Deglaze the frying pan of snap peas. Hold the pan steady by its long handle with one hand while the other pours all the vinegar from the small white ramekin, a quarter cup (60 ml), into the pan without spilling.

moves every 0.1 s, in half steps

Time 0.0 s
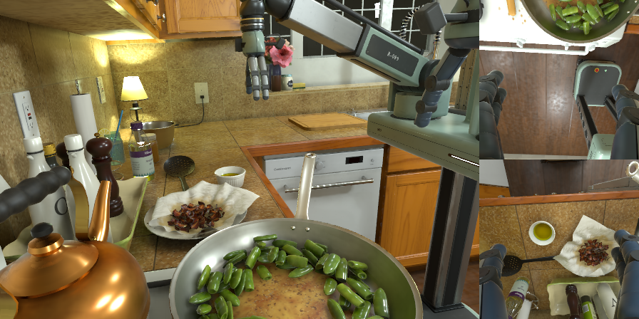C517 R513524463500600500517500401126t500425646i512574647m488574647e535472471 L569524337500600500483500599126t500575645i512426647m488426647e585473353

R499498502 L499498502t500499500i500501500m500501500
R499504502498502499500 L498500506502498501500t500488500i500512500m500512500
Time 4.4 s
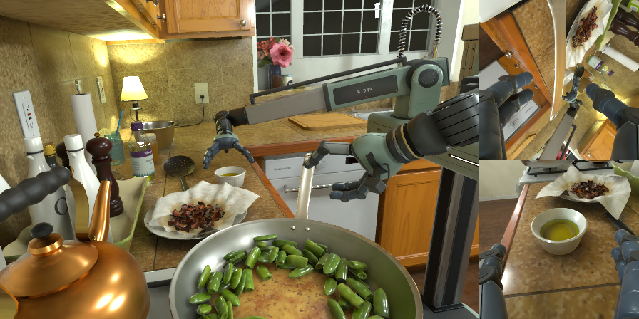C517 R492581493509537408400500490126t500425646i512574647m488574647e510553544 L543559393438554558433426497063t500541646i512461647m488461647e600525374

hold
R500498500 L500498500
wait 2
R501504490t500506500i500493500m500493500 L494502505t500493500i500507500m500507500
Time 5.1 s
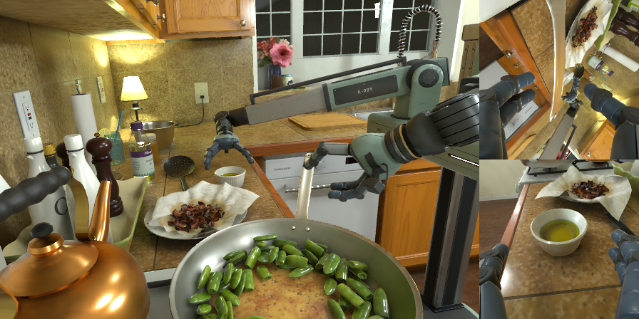C517 R492582492509537408400500490122t500430646i512569647m488569647e510554543 L542559394438554558433426497057t500538646i512464647m488464647e599526375

R508526440t500503499i500496499m500496499 L474522523t500495500i500505500m500505500
R508528433t500502499i500496500m500496500 L471524526
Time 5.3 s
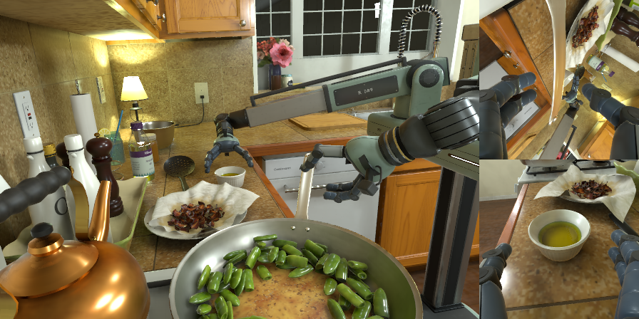C517 R492584488509537408400500490119t500432647i512569647m488569647e511555539 L540561395439554558433426497053t500536645i512465646m488465646e597527376

R507526437i500497499m500497499 L471522525t500495500i500505500m500505500
R505520449t500502500i500497500m500497500 L477518520t500497500i500502500m500502500
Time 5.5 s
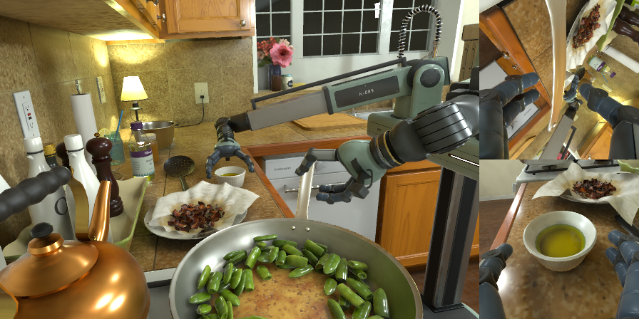C517 R493586482509537408400500490116t500433646i512566647m488566647e512557535 L538563397439554558433426497047t500533646i512468647m488468647e595528377

R504514461t500500501i500499500m500499500 L483514515t500492498i500506499m500506499
Rt500506501i500495501m500495501 Lt500497500i500502500m500502500
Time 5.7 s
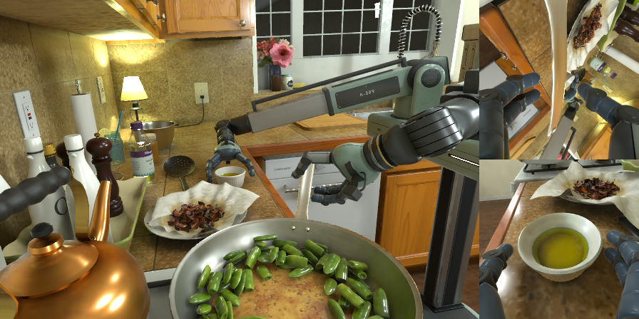C517 R493588479509537408400500490113t500434646i512564647m488564647e512558532 L536565399439554558433426497043t500530645i512470646m488470646e594530378

R502502488t500501500i500499500m500499500 L496502505t500493499i500506499m500506499
Rt500506501i500495501m500495501 Lt500502501i500499501m500499501
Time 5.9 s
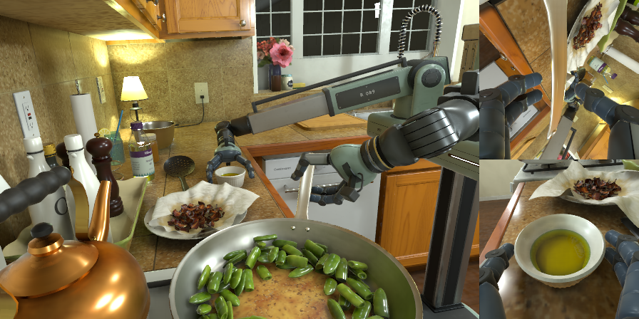C517 R494588477509537408400500490108t500437647i512562647m488562647e512559530 L536565399439554558433426497038t500527645i512472646m488472646e594530379

Rt500499500i500499500m500499500
Rt500505501i500496501m500496501
Rt500499499i500501499m500501499 Li500499500m500499500
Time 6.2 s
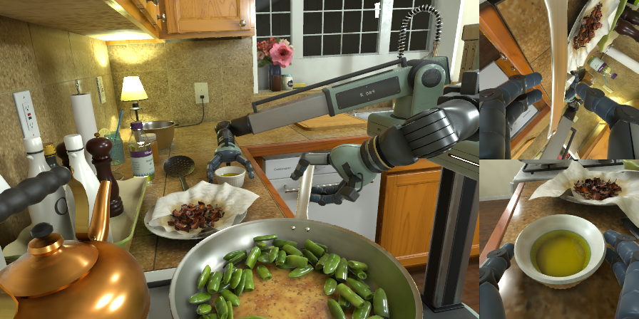C517 R494588477509537408400500490104t500439647i512560648m488560648e512559530 L536565400438554558433426497040t500529645i512471647m488471647e594530379

Rt500502498i500498499m500498499 Lt500495500i500506500m500506500
Rt500509498i500491499m500491499 Li500506500m500506500
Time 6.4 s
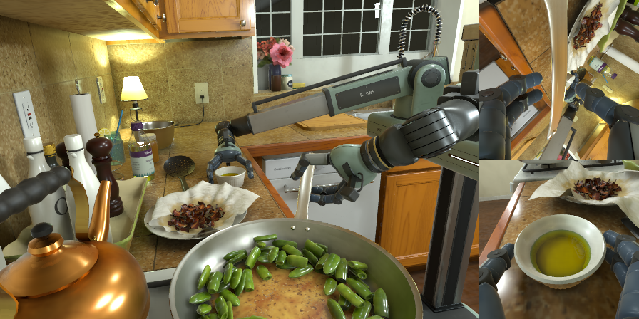C517 R494588477509537408400500490103t500439646i512559647m488559647e512559530 L536565400438554558433426497036t500527645i512474647m488474647e594530379

Rt500510499i500489499m500489499 Lt500495500
Rt500510500i500489500m500489500 Lt500495500i500506500m500506500
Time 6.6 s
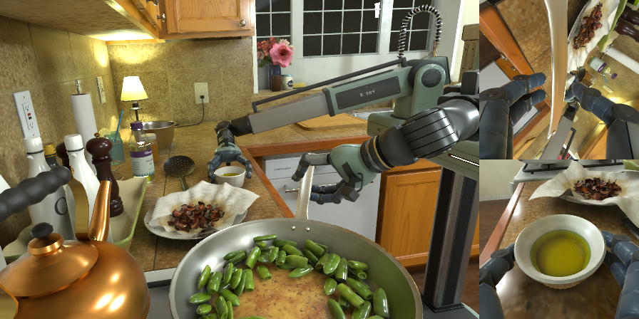C517 R494588477509537408400500490088t500447645i512552646m488552646e512559530 L536565400438554558433426497030t500524645i512477647m488477647e594530379

Rt500506500i500495500m500488500 Lt500495500i500506500m500506500
Rt500505500i500502500m500495500 Lt500495500i500506500m500506500
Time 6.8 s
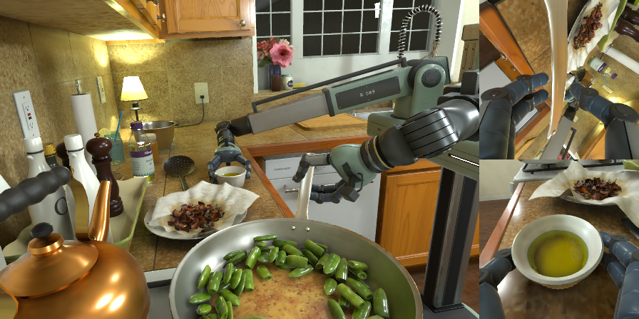C517 R494588477509537408400500490081t500450645i512550646m488546647e512559530 L536565400438554558433426497023t500521645i512480647m488480647e594530379

Rt500493500m500495500 Lt500495500i500506500m500506500
Rt500497500i500497500m500498500 Lt500495500i500506500m500506500
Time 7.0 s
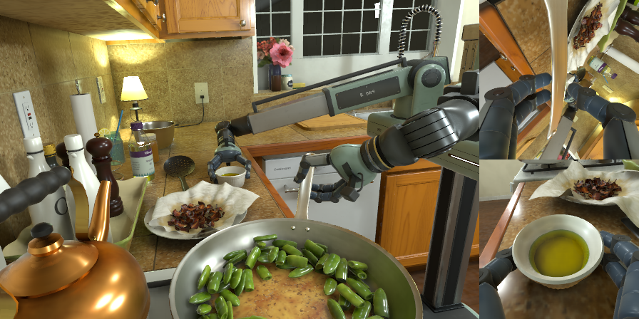C517 R494588477509537408400500490084t500447646i512553646m488545647e512559530 L536565400438554558433426497017t500518645i512484647m488484647e594530379

Rt500503500i500491500m500494500 Lt500495500i500506500m500506500
Rt500512500i500487500m500490499 Lt500495500i500506500m500506500
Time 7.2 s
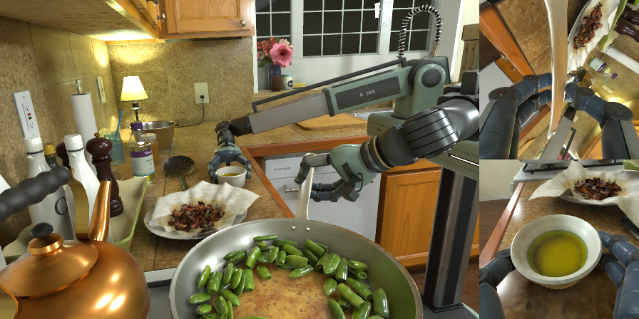C517 R494588477509537408400500490081t500448645i512549646m488543647e512559530 L536565400438554558433426497011t500515645i512487647m488487647e594530379

Rt500513500i500489500m500490499 Lt500497500i500501499m500501499
Rt500515500i500487500m500488499 L500498500t500497498i500503498m500504498
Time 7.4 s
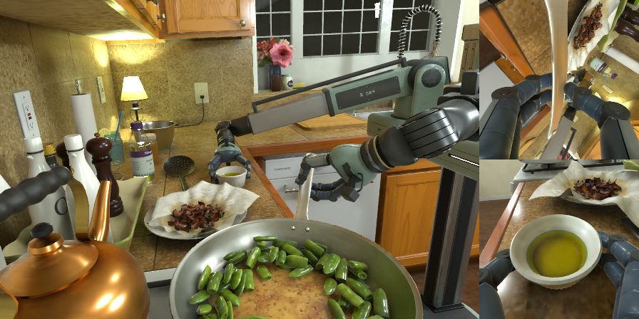C517 R494588477509537408400500490078t500449645i512548646m488542646e512559530 L536565400438554558433426497009t500514646i512489647m488487647e594530379

Rm500488499 Lt500493496i500505497m500507496
Ri500487499 Lt500491495i500507497m500509496
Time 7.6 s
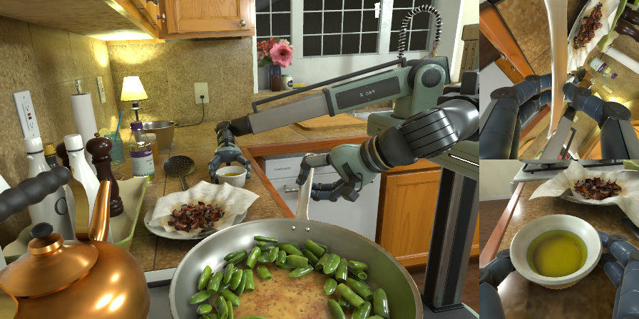C517 R494588477509537408400500490078t500449645i512547647m488542646e512559530 L536565400438554558433426497006t500512644i512490645m488488646e594530379

R500492500 Lt500491496i500507497m500510496
R500482500 Li500507497m500510496
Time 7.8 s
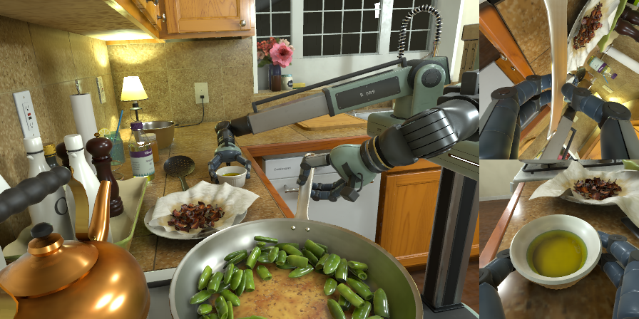C517 R494588477509537408400500490078t500449646i512547646m488542646e512559530 L536565400438554558433426497005t500511643i512491645m488488646e594530379

R501462498
R503440497
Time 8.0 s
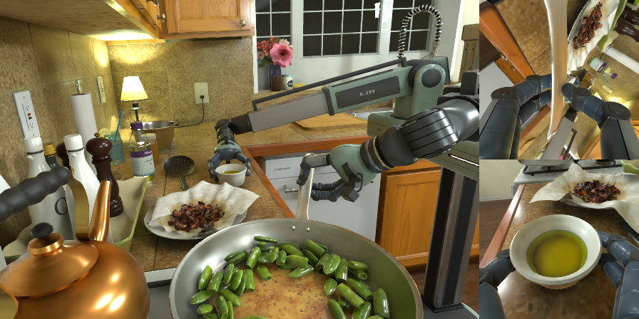C517 R494585477509537408400500490078t500449646i512547646m488542646e512557530 L536565400438554558433426497004t500511643i512491645m488488646e594530379

R506418487
R509400471 Lm500511496
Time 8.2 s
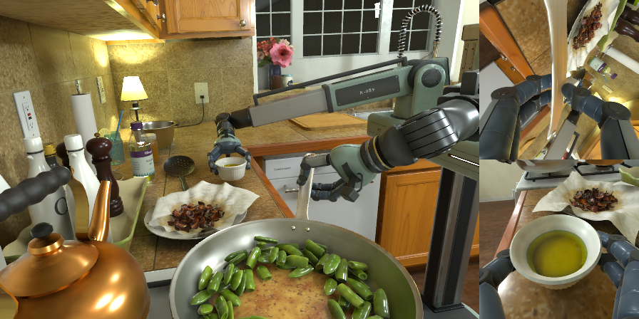C517 R494579476509537408400500490078t500449646i512547646m488542646e513552530 L536565400438554558433426497004t500511643i512491645m488488646e594530379

R513394445
R517398419
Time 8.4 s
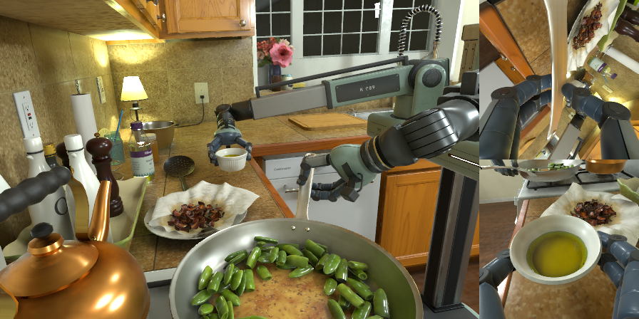C517 R495570472509538408400500490078t500449646i512547646m488542646e514545527 L536565400438554558433426497004t500511643i512491645m488488646e594530379

R518414397
R517430380
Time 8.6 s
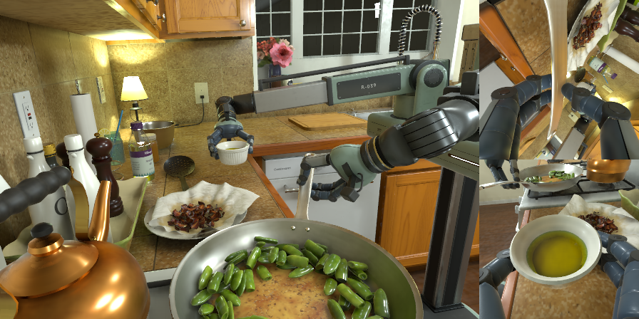C517 R496563463509538408400500490078t500449646i512547646m488542646e515539520 L536565400438554558433426497004t500511643i512491645m488488646e594530379

R516446369500498500500
R515458364
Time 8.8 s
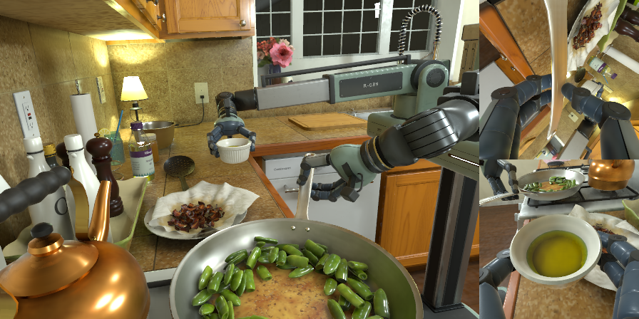C517 R497559452510538408401500490078t500449646i512547646m488542646e517535512 L536565400438554558433426497004t500511643i512491645m488488646e594530379

R516468362500496500500
R514474362
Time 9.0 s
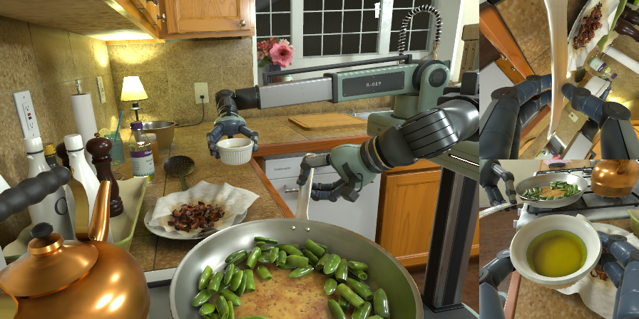C517 R499557441511538408401500489078t500449646i512547646m488542646e517532502 L536565400438554558433426497004t500511643i512491645m488488646e594530379

R515478360
R515482358498498499500
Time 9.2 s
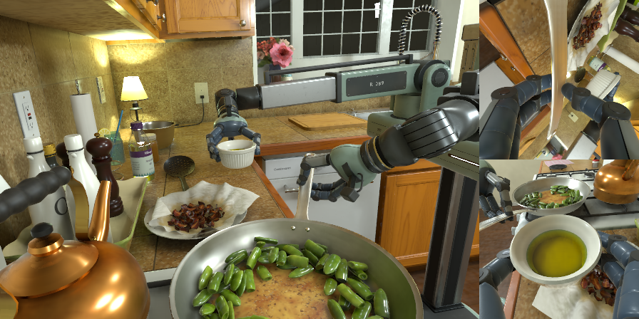C517 R500555430511538408401500488078t500449646i512547646m488542646e517531492 L536565399438554558433426497004t500511643i512491645m488488646e594530379

R515486358
R515488358499496502500
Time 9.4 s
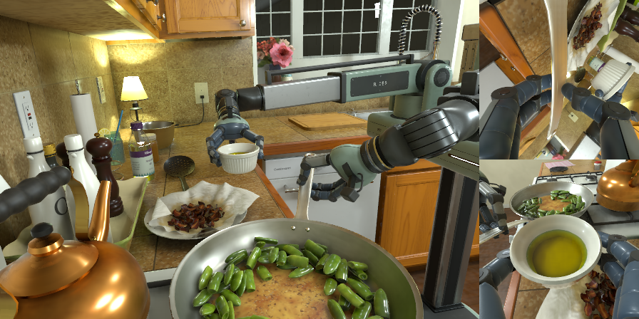C517 R501554418512538408401501487078t500449646i512547646m488542646e518530483 L536565399438554558433426497004t500511643i512491645m488488646e594530379

R516490361
R519492359500498500500
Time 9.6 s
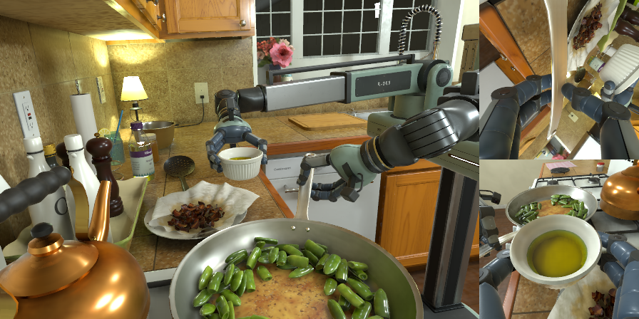C517 R502554407513538408401500486078t500449646i512547646m488542646e518529473 L536565399438554558433426497004t500511643i512491645m488488646e594530379

R521492360501500498500
R525492361504504495500
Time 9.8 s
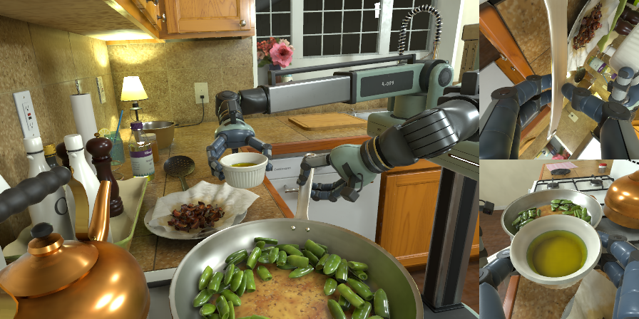C517 R504554395513538408401501486078t500449646i512547646m488542646e519529463 L536565399438554558433426497004t500511643i512491645m488488646e594530379

R530492363506508494500
R537492363509512490500 Lt500493498i500508497
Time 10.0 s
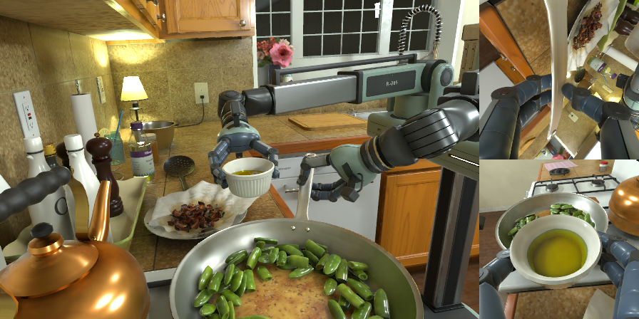C517 R506553384512540409401503488078t500449646i512547646m488542646e521528453 L536565399438554558433426497004t500511643i512491645m488488646e594530379

R544494365512514487500
R550494367513516485500
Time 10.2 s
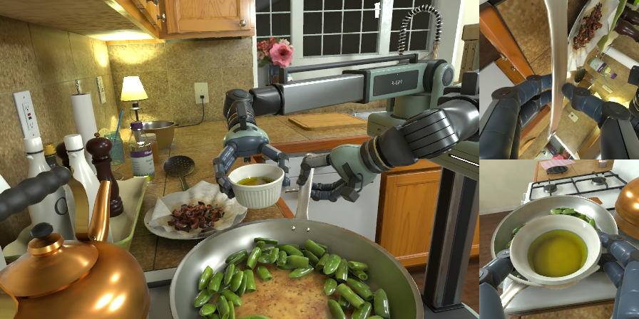C517 R509553373510543410401507492078t500449646i512547646m488542646e524527443 L536565399438554558433426497004t500511644i512491645m488488646e594530379

R560496374513518485500
R570498384511520485500
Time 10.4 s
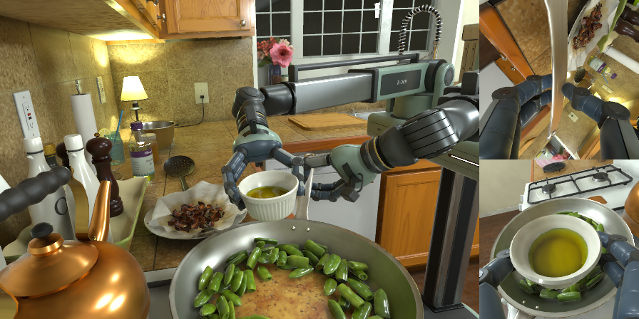C517 R514553362507546411401512498078t500449646i512547646m488542646e529525433 L536565399438554558433426497004t500511644i512491645m488488646e594530379

R575502402511518485500
R576506425511516487500
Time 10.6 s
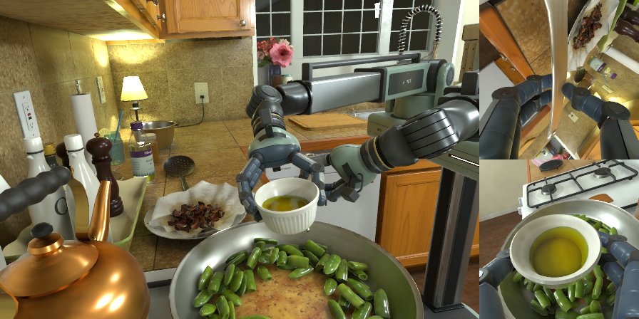C517 R520554354505548413401516503078t500449646i512547646m488542646e535524425 L536565399438554558433426497004t500511644i512491645m488488646e594530379

R566508449507512490500
R556508469505510491500
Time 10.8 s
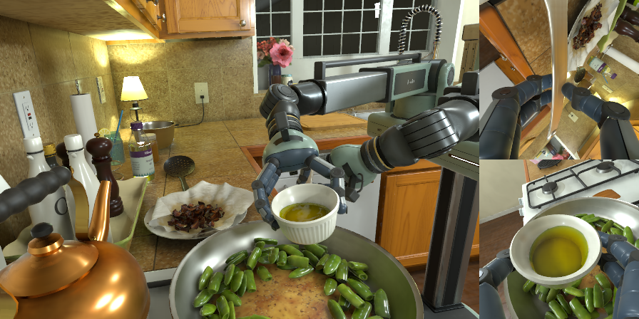C517 R525555350503550414402519507078t500449646i512547646m488542646e541524420 L536565399438554558433426497004t500511644i512491645m488488646e594530379

R538504485
hold
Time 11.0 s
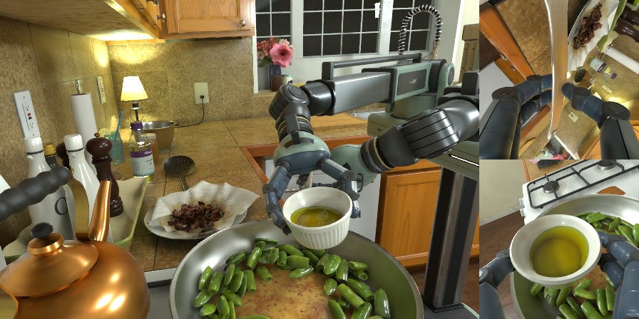C517 R529555348502551414403520509078t500449646i512547646m488542646e545524418 L536565399438554558433426497004t500511644i512491645m488488646e594530379

hold
hold
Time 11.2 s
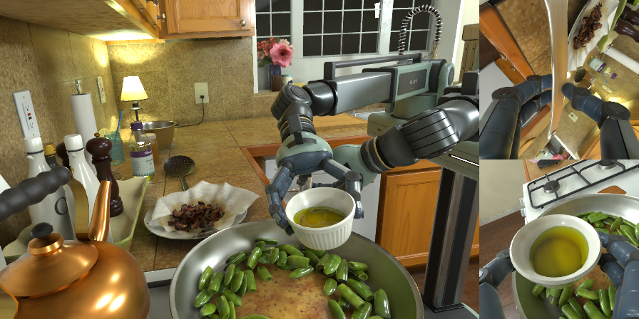C517 R529555348502551414403520509078t500449646i512547646m488542646e546524418 L536565399438554558433426497004t500511644i512491645m488488646e594530379

hold
hold
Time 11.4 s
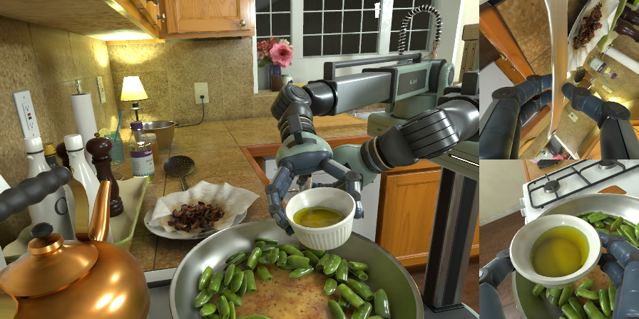C517 R529555348502551414403520509078t500449646i512547646m488542646e546524418 L536565399438554558433426497004t500511644i512491645m488488646e594530379

hold
hold
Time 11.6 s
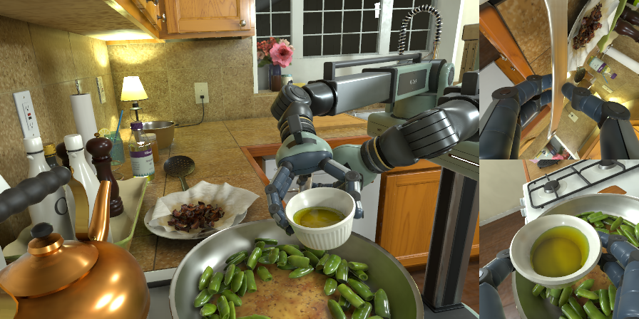C517 R529555348502551414403520509078t500449646i512547646m488542646e546524418 L536565399438554558433426497004t500511644i512491645m488488646e594530379

hold
hold
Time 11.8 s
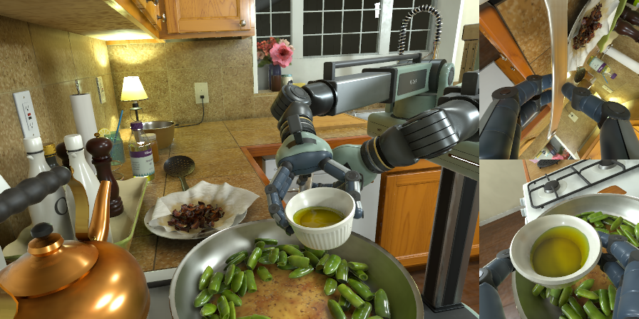C517 R529555348502551414403520509078t500449646i512547646m488542646e546524418 L536565399438554558433426497004t500511644i512491645m488488646e594530379

hold
R501496503503504497500
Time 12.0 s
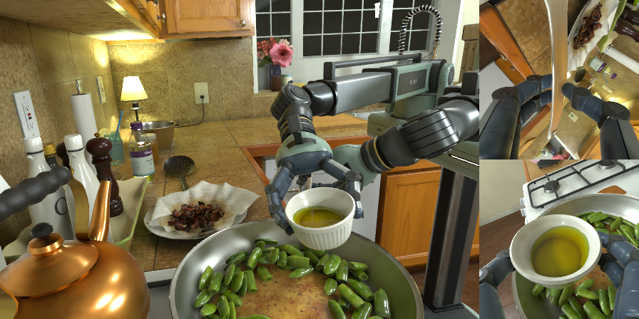C517 R529555348502551414403521509078t500449646i512547646m488542646e546524418 L536565399438554558433426497004t500511644i512491645m488488646e594530379

R504494501504508493500
R505492497509516486500
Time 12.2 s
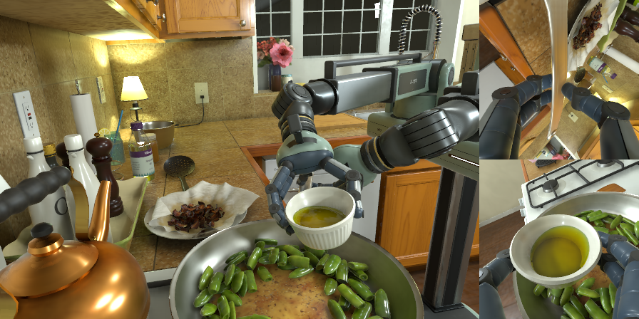C517 R529555348501552415403522512078t500449646i512547646m488542646e546523418 L536565399438554558433426497004t500511644i512491645m488488646e594530379

R506492495510522482500
R507490492513524479500
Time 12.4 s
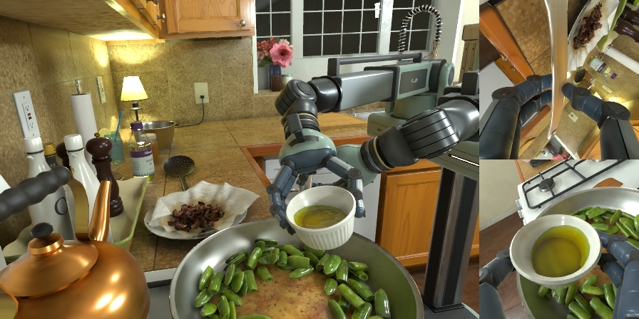C517 R530555348499555416406527519078t500449646i512547646m488542646e548522417 L536565399438554558433426497004t500511644i512491645m488488646e594530379

R507490492512526476500
R507488492511524478500
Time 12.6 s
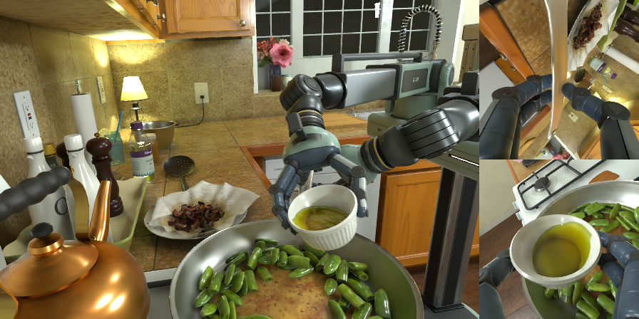C517 R530554347497558418409532526078t500449646i512547646m488542646e550520415 L536565399438554558433426497004t500511644i512491645m488488646e594530379

R504490495508522480500
R504492495507518483500
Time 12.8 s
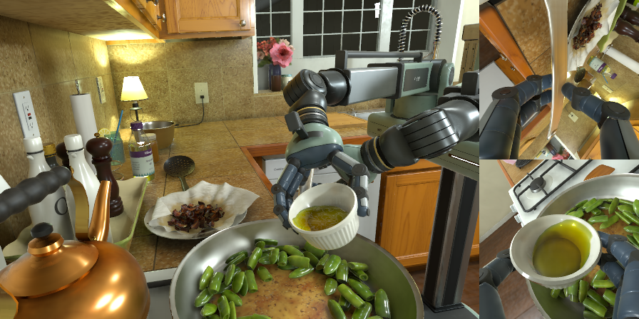C517 R530554346495560420413537533078t500449646i512547646m488542646e551518413 L536565399438554558433426497004t500511644i512491645m488488646e594530379

R502494494505518483500
R502494494505516485500
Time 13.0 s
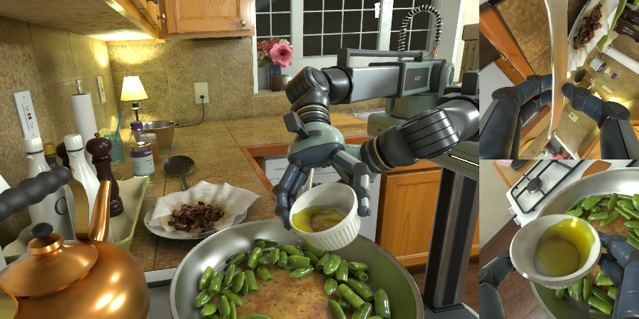C517 R531554346494561421416540538078t500449646i512547646m488542646e551517412 L536565399438554558433426497004t500511644i512491645m488488646e594530379

R501494496505516485500
R499492496503516484500
